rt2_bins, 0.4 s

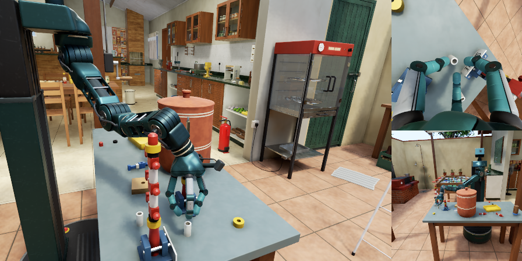R 334 -591 70, -12 -40 -91, -96 -19 21, 35, tips 0 -26 153, 22 13 152, -22 13 153. Base. Camera 127 -1066 456, 40 87 -30, 91 -41 4

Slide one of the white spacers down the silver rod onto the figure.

0 125 119 107 126 127 128 222 128 134 128 123 126 128 133 125 128 128 128 128
